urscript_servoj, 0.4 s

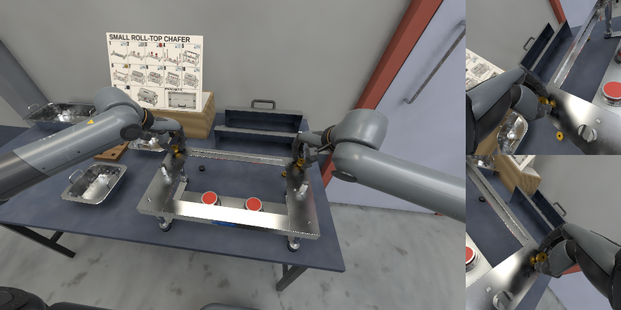R joints 44 76 -48 134 51 -65 54, 530 -155 192, 2 0 -100, 95 31 2, 24, tips 16 27 124, 25 68 125, 6 67 124, -13 41 61. L joints 24 78 -23 124 73 -61 15, 542 249 187, -1 1 -100, -85 53 2, 14, tips 18 -33 123, 25 -62 123, 6 -66 124, -13 -42 57. Torso joints 626. Base. Camera 128 8 603, 70 8 -71, 12 -99 0
servoj([0.7643, 1.3188, -0.8381, 2.3306, 0.8914, -1.1427, 0.9385]) # right
rq_move(191) # right
set_thumb([0.016, 0.027, 0.124]) # right
set_index([0.025, 0.068, 0.125]) # right
set_middle([0.006, 0.067, 0.124]) # right
set_ring([-0.013, 0.041, 0.061]) # right
servoj([0.4201, 1.3616, -0.3997, 2.1704, 1.2755, -1.0610, 0.2700]) # left
rq_move(217) # left
set_thumb([0.018, -0.033, 0.123]) # left
set_index([0.025, -0.062, 0.123]) # left
set_middle([0.006, -0.066, 0.124]) # left
set_ring([-0.013, -0.042, 0.057]) # left
set_torso([0.626])
set_base([0.000, 0.000, 0.0000])

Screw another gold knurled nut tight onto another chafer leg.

servoj([0.8558, 1.3625, -0.8066, 2.1367, 1.6055, -0.9426, -0.1270]) # right
rq_move(196) # right
set_thumb([0.016, 0.029, 0.124]) # right
set_index([0.025, 0.065, 0.125]) # right
set_middle([0.006, 0.064, 0.124]) # right
set_ring([-0.013, 0.041, 0.065]) # right
servoj([0.4228, 1.3549, -0.4093, 2.1615, 1.2706, -1.0603, 0.2626]) # left
rq_move(255) # left
set_thumb([0.018, -0.058, 0.113]) # left
set_index([0.024, -0.051, 0.120]) # left
set_middle([0.006, -0.053, 0.118]) # left
set_base([0.000, 0.000, -0.0005])
